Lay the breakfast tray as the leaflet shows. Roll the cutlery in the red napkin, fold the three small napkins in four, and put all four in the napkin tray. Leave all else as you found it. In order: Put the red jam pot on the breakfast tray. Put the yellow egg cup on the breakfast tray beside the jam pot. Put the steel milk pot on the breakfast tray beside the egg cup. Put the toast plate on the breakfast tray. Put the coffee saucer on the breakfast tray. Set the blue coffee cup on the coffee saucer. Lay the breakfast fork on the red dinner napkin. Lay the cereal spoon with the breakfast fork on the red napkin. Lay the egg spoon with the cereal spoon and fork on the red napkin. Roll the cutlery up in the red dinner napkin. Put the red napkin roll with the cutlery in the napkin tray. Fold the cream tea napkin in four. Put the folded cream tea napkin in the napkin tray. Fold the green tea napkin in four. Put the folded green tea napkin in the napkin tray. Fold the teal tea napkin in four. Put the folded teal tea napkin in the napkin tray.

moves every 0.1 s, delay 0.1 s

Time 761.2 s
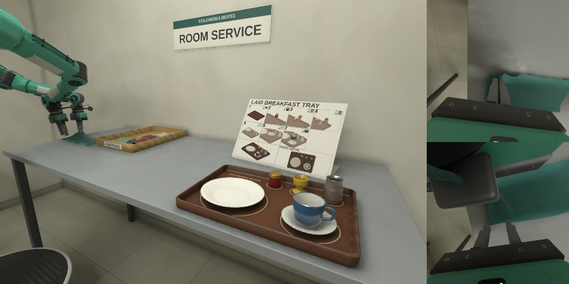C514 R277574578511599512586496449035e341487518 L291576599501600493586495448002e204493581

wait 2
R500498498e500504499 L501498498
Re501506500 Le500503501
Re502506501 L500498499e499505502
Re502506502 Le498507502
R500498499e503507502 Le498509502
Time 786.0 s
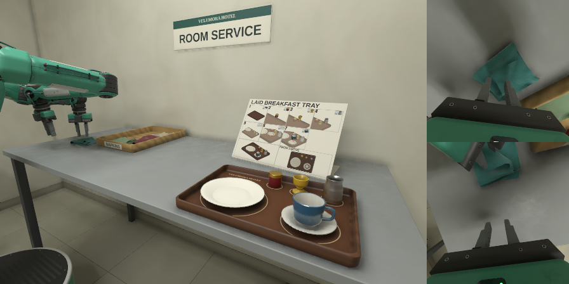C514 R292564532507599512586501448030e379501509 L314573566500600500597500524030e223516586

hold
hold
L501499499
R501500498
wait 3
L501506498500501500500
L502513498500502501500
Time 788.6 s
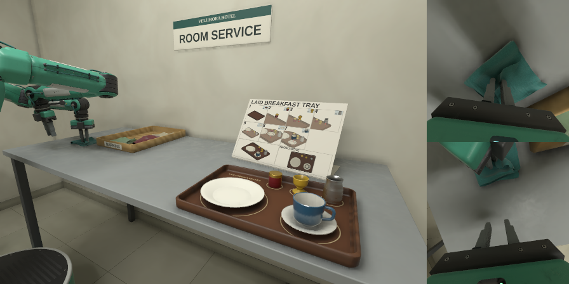C514 R292565532507599512586501448030e379501509 L316582566500600500598500522008e225520584

L503500500
L503500500501500500497
L503500499
L503500499
hold
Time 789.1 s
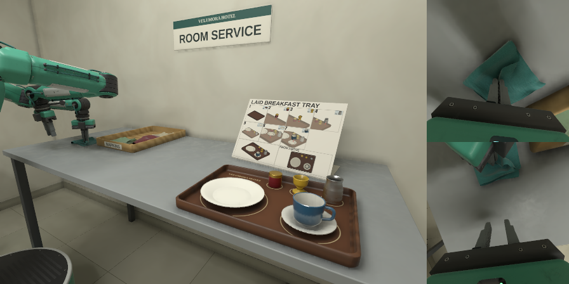C514 R292565532507599512586501448030e379501509 L317582566500600500598500522002e226520584

L502500499
L502500499
hold
hold
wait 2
L502497499
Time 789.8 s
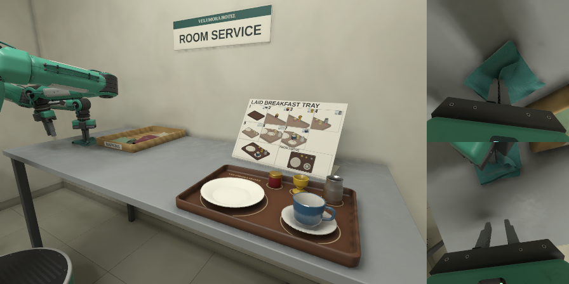C514 R292565532507599512586501448030e379501509 L318582566500600500598500522002e227520584

L504494500
L505493500
L505492500
L505492500
L505492500
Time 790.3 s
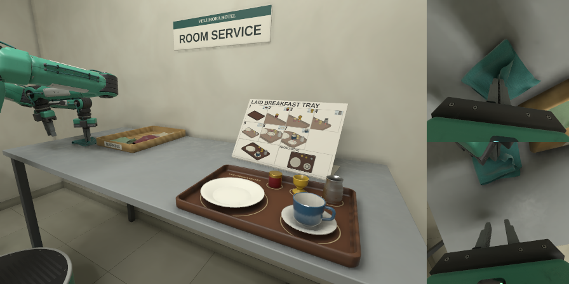C514 R292565532507599512586501448030e379501509 L320579566500600500598500522002e229519584

hold
hold
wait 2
L502498499499500501500
L504497500499500503500
L506497501499500504500
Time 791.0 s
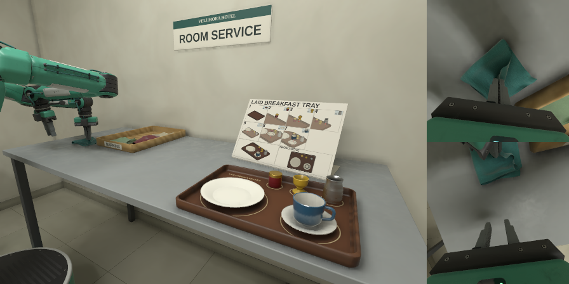C514 R292565532507599512586501448030e379501509 L321578567499600499598502522002e232518584

L505498501499500504500
L505498501499500504500
L505498501500500504500
L505498501500500504500
L505498500499501503500
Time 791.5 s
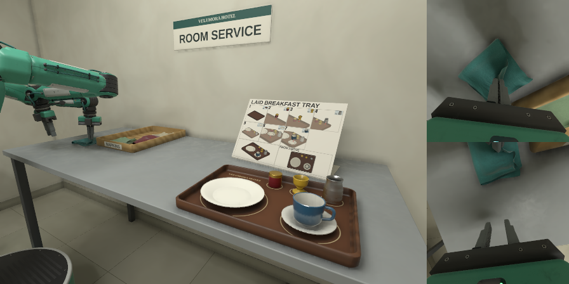C514 R292565532507599512586501448030e379501509 L324578568491600498597509522002e238517584

L505498501499500503500
L505498501499500504500
L505499501499500504500
L505499501500500504500
L504499500500500504500
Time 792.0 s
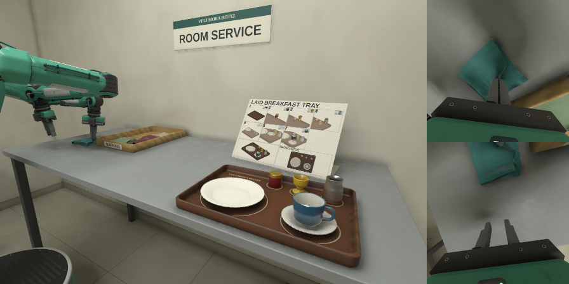C514 R292565532507599512586501448030e379501509 L327577569484599496596516521002e244516583

L504499500499500503500
L505500501499500503500
L505500501499500504500
L504500501499500504500
L504501500500500503500
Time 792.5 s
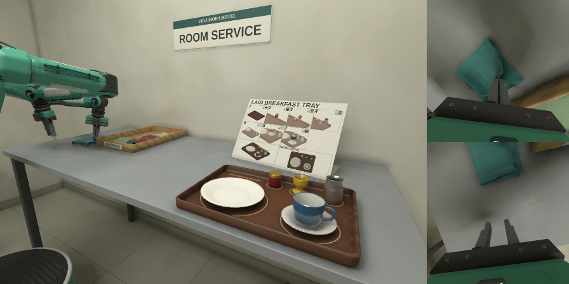C514 R292565532507599512586501448030e379501509 L330577569477597494595524521002e250515581

L504501501500500503500
L504501501499500504500
L505501501499500504500
L504502500500500503500
L503501500500500503500
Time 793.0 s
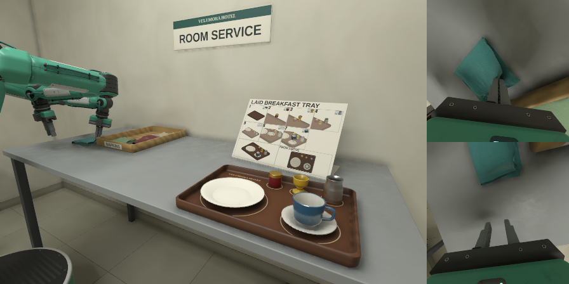C514 R292565532507599512586501448030e379501509 L332578570471596494593529521002e255515579

L503501500499500503500
L504502501499500503500
L504502500
L502500499500500501500
hold
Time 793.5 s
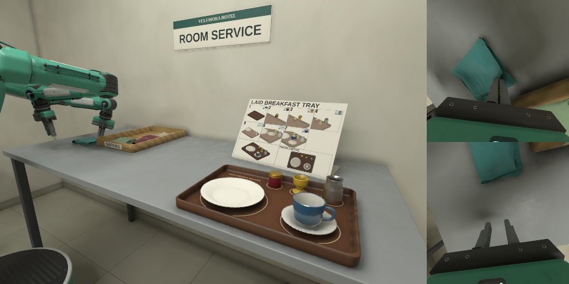C514 R292565532507599512586501448030e379501509 L334580571467594493592534520002e260515577

hold
hold
hold
L500500499500500500511
hold
L499499499
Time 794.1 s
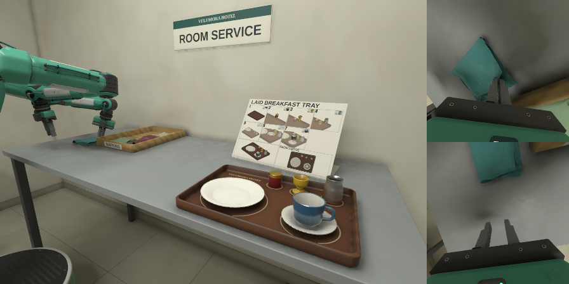C514 R292565532507599512586501448030e379501509 L334580571467594492592534520013e260515577

hold
hold
hold
L502498500501500499500
L504497500501500498500
L505496500501500497500
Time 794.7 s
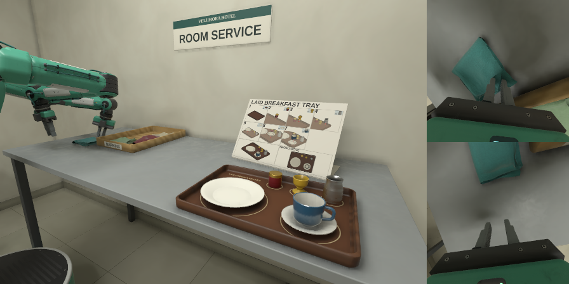C514 R292565532507599512586501448030e379501509 L334579571468594493592533521013e260515577

L504496500501500497500
L504495500501500497500
L503494500501500497500
L503493500501500496500
L504492500501500495503
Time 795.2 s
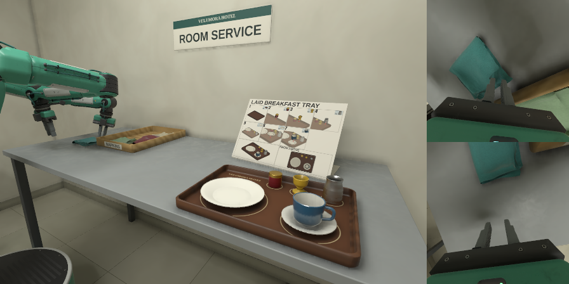C514 R292565532507599512586501448030e379501509 L337577571473596495594527521013e259514578

L504490500501500495500
L503489500501500495500
L503489500501500495500
L502490500501500496500
L501494499
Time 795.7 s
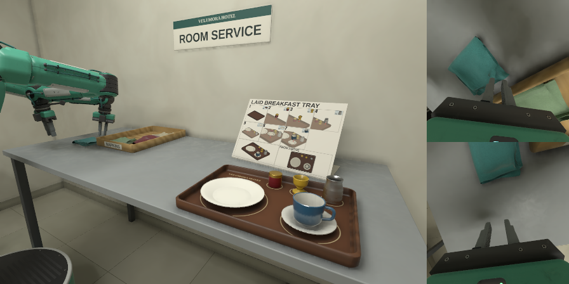C514 R292565532507599512586501448030e379501509 L339572572482598496596518521016e256512580

L500497499500500499500
hold
hold
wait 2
R500500503 L498498501500503499500
R501500508499499500500 L495497505500506498504
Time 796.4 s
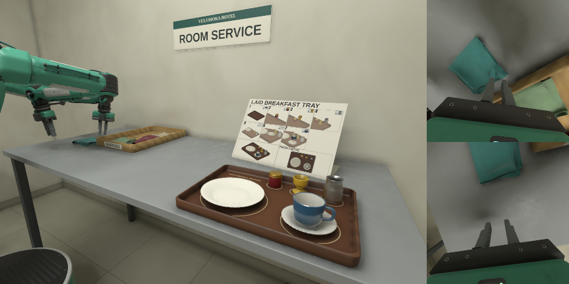C514 R292565532507599512586501448030e379501509 L339571572483598496596518521016e255512580

R502500512 L491495509501509496500
R503501514500499500503 L489494512501512495504
R504501517500498500500 L488493513500515494500
R505501520499498501504 L486493515500516494504
R506501521 L485492516500516493500
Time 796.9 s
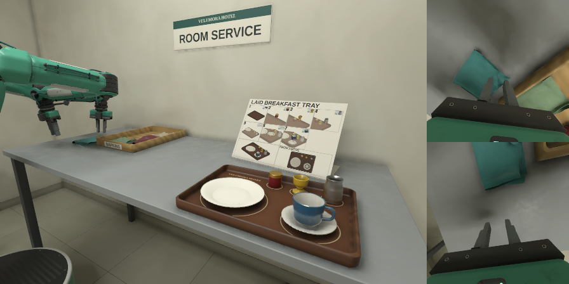C514 R294565540506599511587500451035e380500509 L334569578491600499600509500028e245510584

R508502521500499500500 L485492516500517493503
R508502520 L484494514499517495500
R508501519 L483496512499517497500
R507501516 L483498509499516499500
R507500513 L485500507499514500500
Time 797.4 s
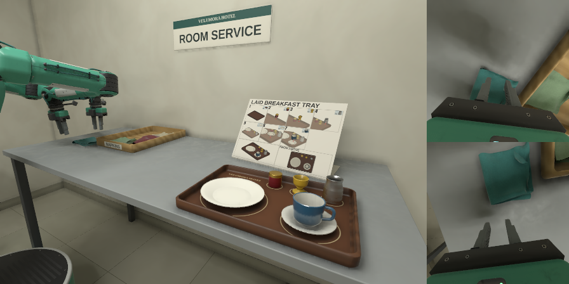C514 R298567552506599510588500452034e380499509 L325567586499600499594500467031e232508588

R506500511 L486501505498512500500
R505500510 L488500504499510500503
R503500507 L491500503499507501500
R502500505 L494499502499505501500
L497499500500503500500
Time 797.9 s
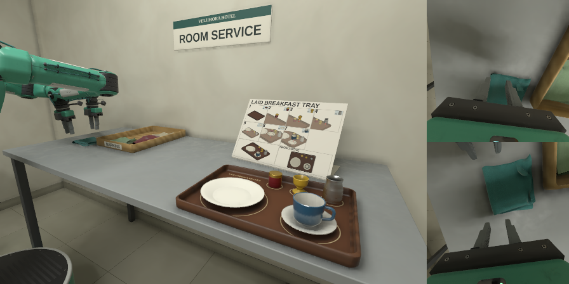C514 R300567556506599511588500452034e380499509 L319567589498600497588500453034e227507588

L499499499
hold
hold
hold
hold
R497498493 L502500496500497500496
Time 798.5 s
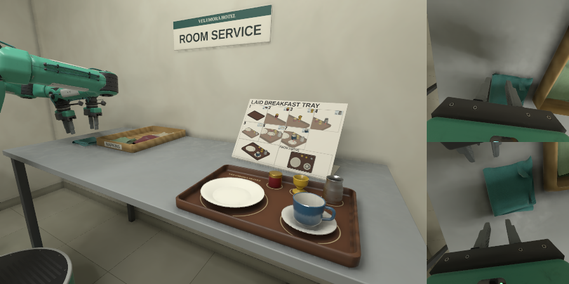C514 R300567557506599511588500452034e380499509 L319567589498600497587500451034e227507588

R494498488501500500500 L503502493500494500491
R493498487 L504503490501493500500
R494498489501500499500 L504502490501493500495
R497499493501500499500 L504502490501492500500
L504503490501492500495e505501499
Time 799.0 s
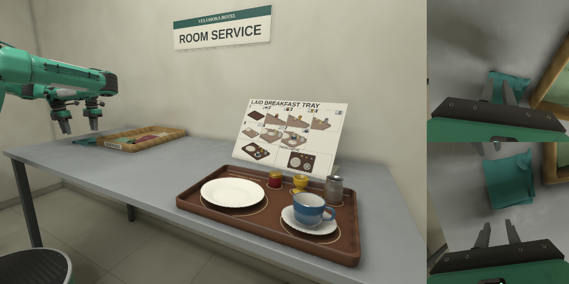C514 R297567552507599512588500452034e379499509 L321569585499600498593500462020e228509588

L504503489501492500500
R500499498 L504503489501492500495
L504503490500492500500
L503503490500492500500
L503502490501492500500
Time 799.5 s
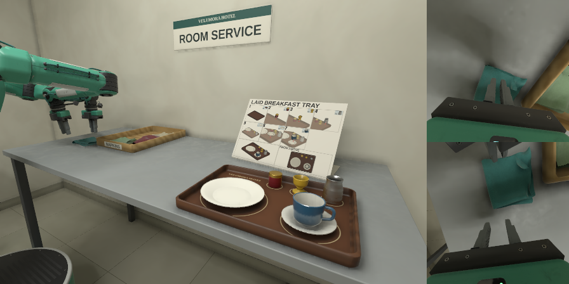C514 R297567552507599512588500452034e379499509 L323571580499600499597500476010e230510587

L504503490501493500490
L504503490501493500500
L504504490501493500500
L503505490501495500500
L502506490500497500500
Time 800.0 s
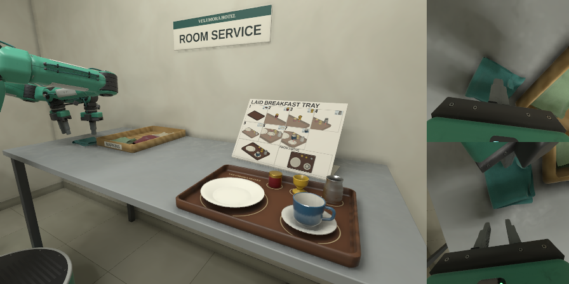C514 R297567552507599512588500452034e379499509 L324574575499600500599501489000e232512586

L501507490
L501508490
L501508490
L502507491
L503506493
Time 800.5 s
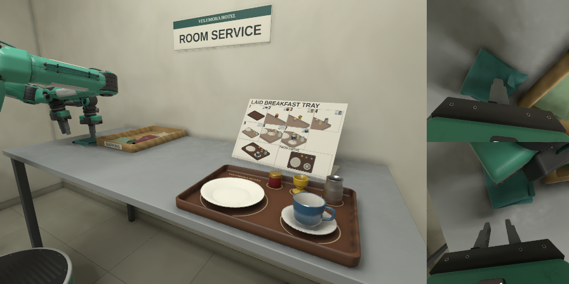C514 R297567552507599512588500452034e379499509 L325578571499600500599501489000e234515585

L505505495
L506504497
L507503499
L507501500
L508501501
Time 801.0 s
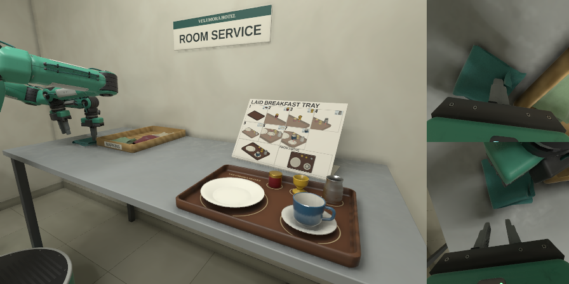C514 R297567552507599512588500452034e379499509 L328580570499600500599501489000e237517584

L508500501
L508500501
L507500501
L507501501
L506500501
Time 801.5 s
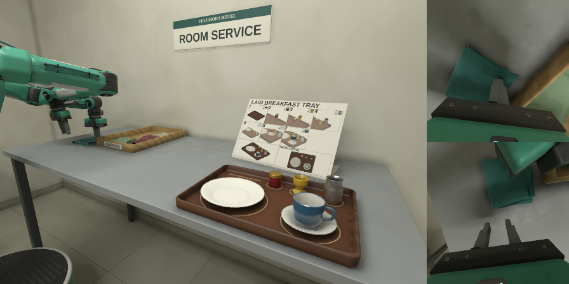C514 R297567552507599512588500452034e379499509 L332581571499600500599501489000e241517583

L506500500
L506500500
L506501501
L505501501
L504501500
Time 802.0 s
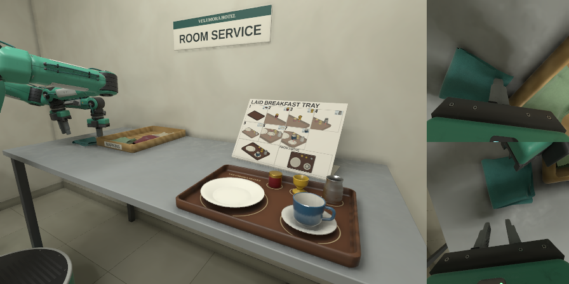C514 R298567552507599512588500452034e379499509 L335581572499600500599501489000e244517582

L503501500
L503501500
L502501499
hold
L500500499
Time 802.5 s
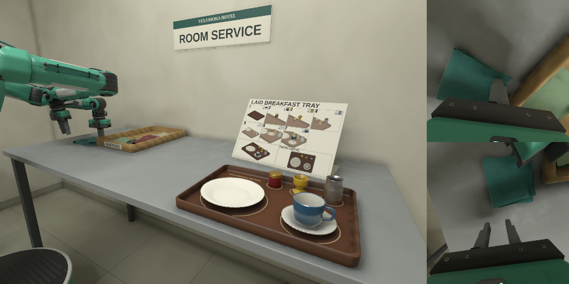C514 R297567552507599512588500452034e379499509 L337582572499600500599501489000e245517582

hold
L500499499
L501495499
L501490500
L501487500
R500499499 L499487501500501500510
L497489502500503500508
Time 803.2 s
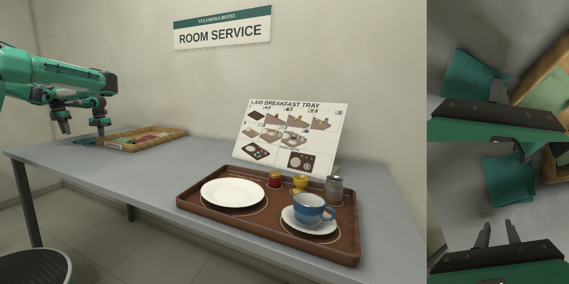C514 R298567552507599512588500452034e379499509 L337579572499600500599501489000e245515582

L496490505500505500505
L495491507500507500500
L494491507500508499507
L493492507500508499500
L494492507500508500506
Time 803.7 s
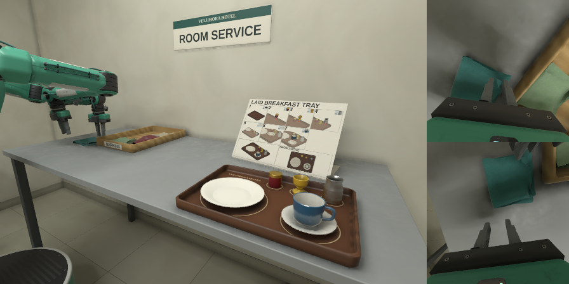C514 R298567552507599512588500452034e379499509 L335574576500600500598500478020e242512584

L494492508501508500500
L494492507501508500504
L495493505500507500500
L496495504500505500500
L498497502
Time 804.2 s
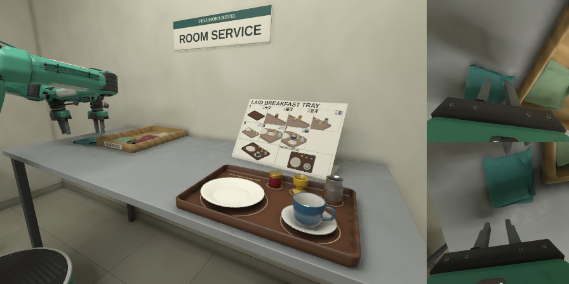C514 R298567552507599512588500452034e379499509 L332570580500600500594500465030e239510586

hold
L500499499
hold
L499499500
R502500502 L494499502499502501500
R503502505 L488498505499504501503
R505504508499499501500 L482498509499505500500
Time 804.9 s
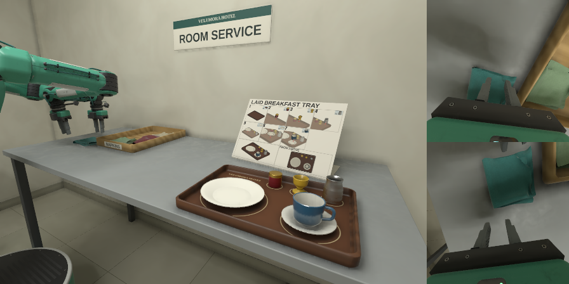C514 R298567553507599512588500452034e379499509 L330570581499600500593500462030e236509586

R506504509 L479498511499505500500
R506503509 L480499511499505501500
R505503507 L482499509499505501500
R504502505500499500500 L486498507499504501500
R503501504 L490498505499502500500
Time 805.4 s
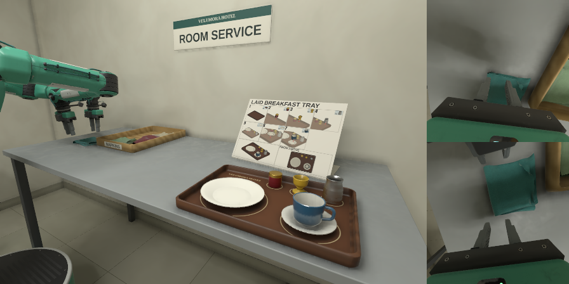C514 R301569557506599511588500453034e380500509 L320570587498600498589500454033e228508588

L495499502500501500500
hold
hold
hold
R501506501499500499500 L498505496499500499500
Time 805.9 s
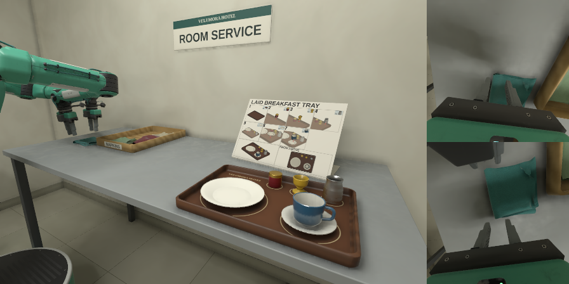C514 R301570558505599511588500453034e380500509 L318570588498600497588500453033e226508588

R502513503499500498500 L496511494498500498503
R502516503499500497500 L494516493498500497500
R502515503499500497500 L494516493499499497500
R502513502499500498500 L496513494499499497500
R501510501499500499500 L497511495
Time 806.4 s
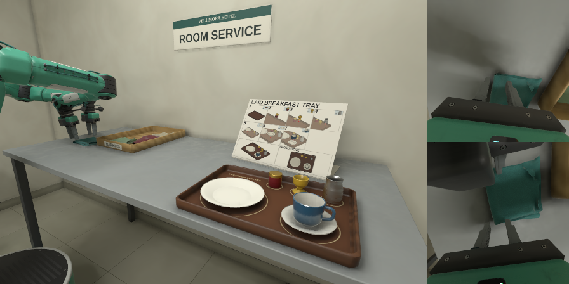C514 R302577561510599509588495453034e376503510 L316577586503600494589495454036e221512587

R501507500 L499508497
R501506499 L499507498
R501506499 L500506499
R501506499 L500506499
R500506499 L501506499
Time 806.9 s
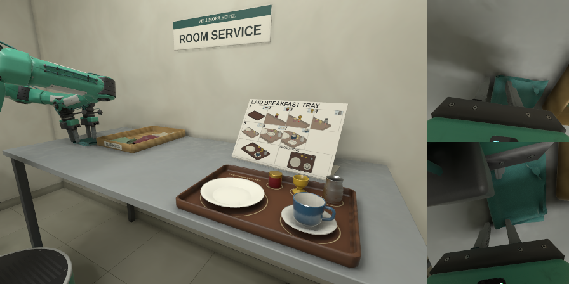C514 R302581561510599508588495453034e376505510 L315582585503600494588494454036e221515586

R500506499 L501505498
L500503498
R501501499
hold
L500502499499500500500
hold
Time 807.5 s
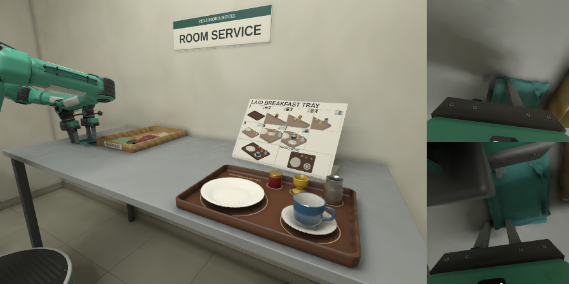C514 R302583561510599508588495454034e375506510 L315583585504600494588494454036e221515586

hold
R502501498500500499495 L501502498500500500494
R503501498500500499489 L502502497500500500488
R504501497 L503502497
R505501497500500500492 L503503497500500501494
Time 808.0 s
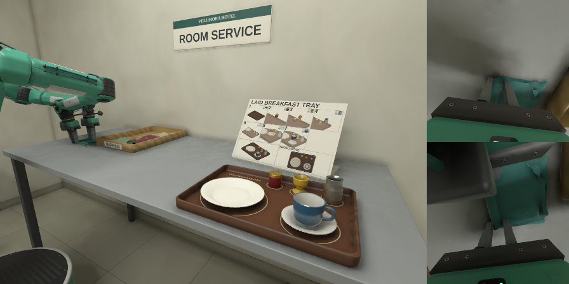C514 R303583561510599509588495454024e376506510 L316583585504600494588494454024e222515586

R505501497 L503503497
R504501497500500500494 L503503497500500500492
R503501497 L503503498
R502502497499500500496 L502503498500500501496
R503502497 L502503498
